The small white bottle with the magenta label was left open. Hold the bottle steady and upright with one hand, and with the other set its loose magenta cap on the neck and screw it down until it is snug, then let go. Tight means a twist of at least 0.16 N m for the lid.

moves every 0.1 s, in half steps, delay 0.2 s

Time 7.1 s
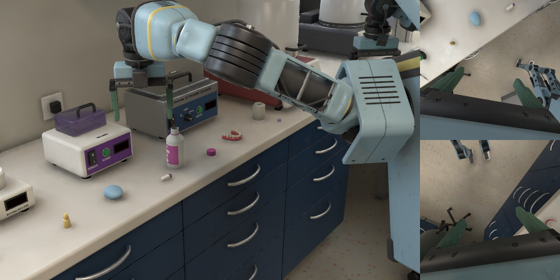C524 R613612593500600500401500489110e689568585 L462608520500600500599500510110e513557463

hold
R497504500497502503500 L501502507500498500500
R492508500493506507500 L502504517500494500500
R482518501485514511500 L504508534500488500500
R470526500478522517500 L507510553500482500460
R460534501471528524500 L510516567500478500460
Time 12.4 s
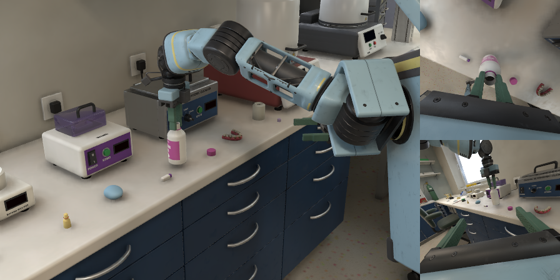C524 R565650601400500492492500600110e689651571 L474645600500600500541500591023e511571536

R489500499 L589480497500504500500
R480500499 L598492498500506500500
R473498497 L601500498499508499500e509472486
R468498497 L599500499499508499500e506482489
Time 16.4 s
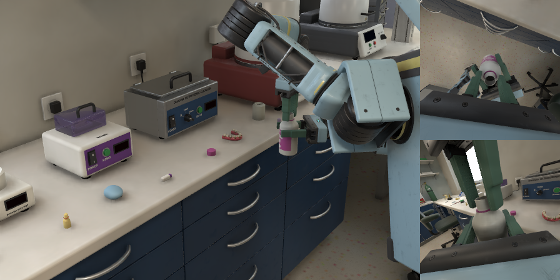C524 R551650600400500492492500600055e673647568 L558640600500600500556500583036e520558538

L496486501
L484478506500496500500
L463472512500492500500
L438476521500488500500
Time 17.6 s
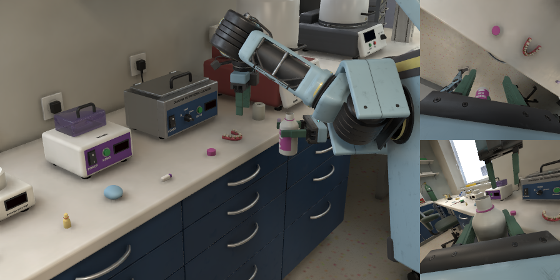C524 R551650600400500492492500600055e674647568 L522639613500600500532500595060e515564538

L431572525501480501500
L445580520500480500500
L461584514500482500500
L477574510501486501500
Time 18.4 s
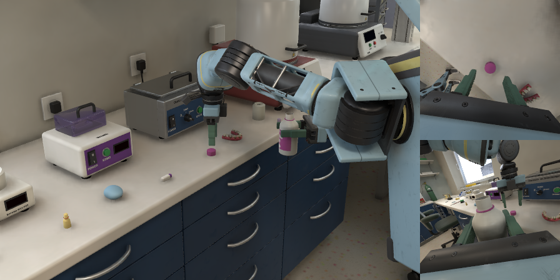C524 R551650600400500492492500600055e673647568 L500668620500600500508500600060e518585550

hold
L499512499500500500483
L494522500
L494532500
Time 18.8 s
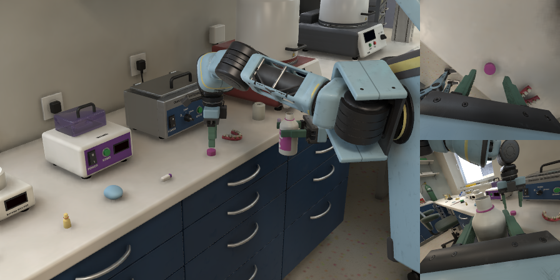C524 R551650600400500492492500600055e673647568 L500669620500600500507500600056e518586551

L494534500
L496532498
L499526501
L500520503
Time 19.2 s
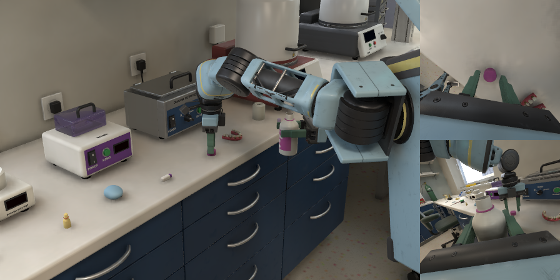C524 R551650600400500492492500600055e673647568 L499676620500600500507500600043e518590552

L500514500
L499506499
hold
R499500501
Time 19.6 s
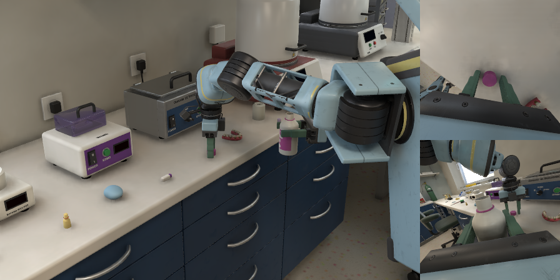C524 R551650599400500492492500600055e673647568 L499679620500600500507500600043e519593553

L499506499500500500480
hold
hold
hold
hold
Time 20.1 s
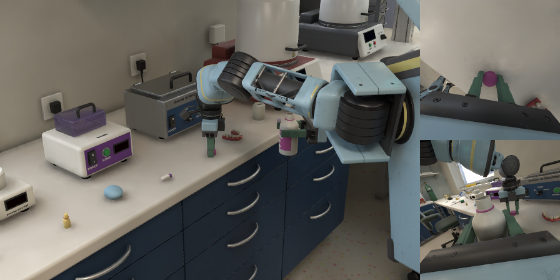C524 R551650599400500492492500600055e673647568 L499679620500600500507500600028e519593553

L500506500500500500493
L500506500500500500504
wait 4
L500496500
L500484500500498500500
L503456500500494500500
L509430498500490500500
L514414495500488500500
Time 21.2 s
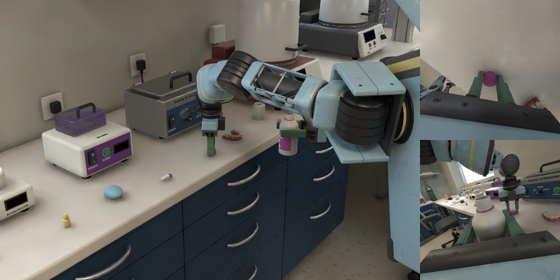C524 R551650600400500492492500600055e673647568 L499678620500600500507500600028e519592552

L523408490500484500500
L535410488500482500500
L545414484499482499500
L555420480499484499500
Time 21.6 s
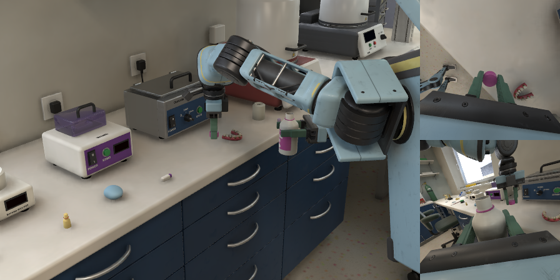C524 R551650600400500492492500600055e673647568 L502660619500600500497500600029e517580547

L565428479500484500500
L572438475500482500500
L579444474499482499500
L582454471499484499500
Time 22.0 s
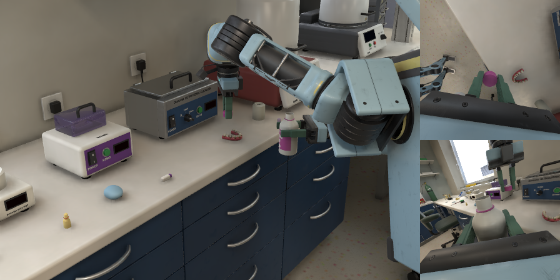C524 R551650600400500492492500600055e673647568 L514642615500600501484499599029e516567540

L586464470499484499500
L592472470499482499500
L592480470500482500500e509480492
L591492469500484500500e509488498
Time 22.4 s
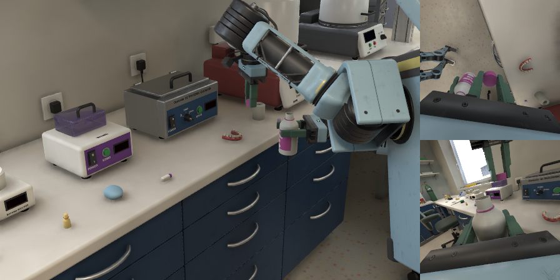C524 R551650600400500492492500600055e673647568 L532632609500600500472500596028e518557535

L585502472499484499500e515484505
L565512479499486499500
L545520487501492499500
L522520491500496500500
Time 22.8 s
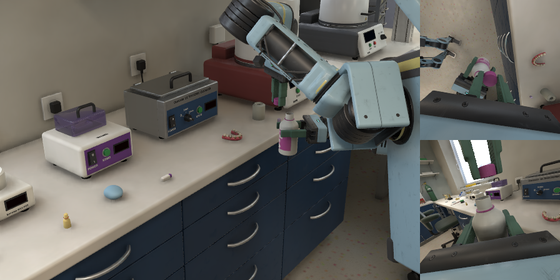C524 R551650600400500492492500600055e674647568 L552629602499600500459500591028e522552535

L506510497
hold
hold
hold
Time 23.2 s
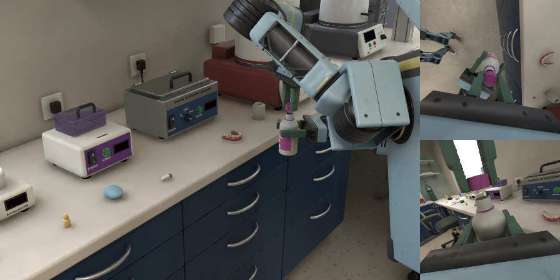C524 R551650600400500492492500600055e673647568 L558633600499600500455500590028e523551537

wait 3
L500506500
L499512499
L499514499
L500510500
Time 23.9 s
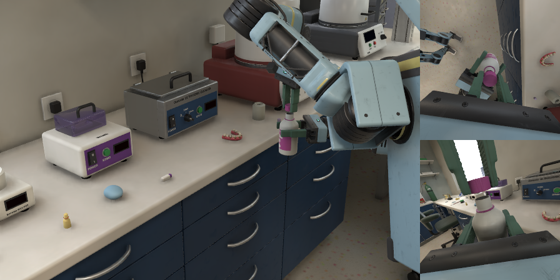C524 R551650600400500492492500600055e673647568 L558634600499600500456500590028e523551537

hold
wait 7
L500500497
hold
L500500500
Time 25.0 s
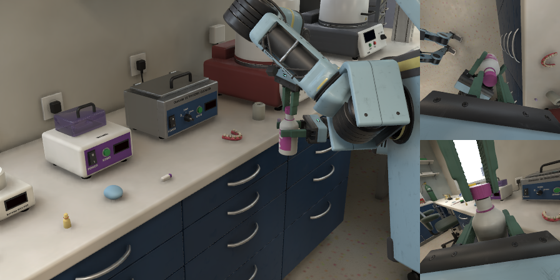C524 R551650600400500492492500600055e673647568 L558635600499600500456500590028e523552537

hold
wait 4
L500504500
L500506500
L500508500
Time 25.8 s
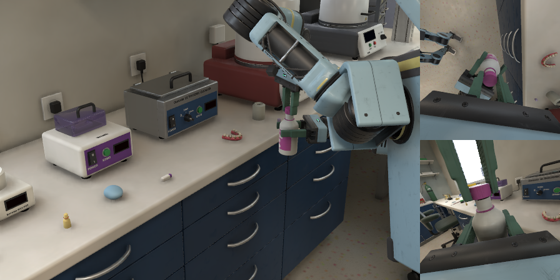C524 R551650600400500492492500600055e673647568 L558635600499600500456500590028e523552537

L500506500
L500504500
hold
hold
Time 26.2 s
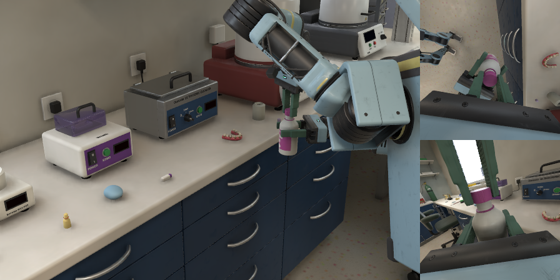C524 R551650600400500492492500600055e673647568 L558637600499600500456500590028e523552538

hold
L500504500
L500510500
L500510500
L500508500500504500500
L500506500500530500500e483522499
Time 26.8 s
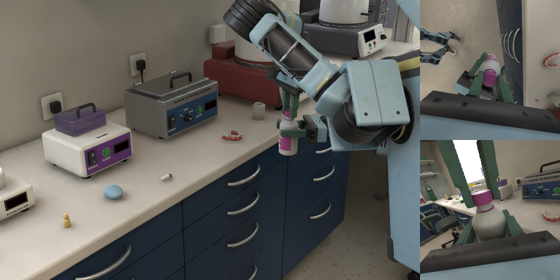C524 R551650600400500492492500600055e673647568 L558638600499600500455500590028e523553538

L499504499500562500500e472538499
L499504499500584500500
L500504500500598500500
L500504500500606500500
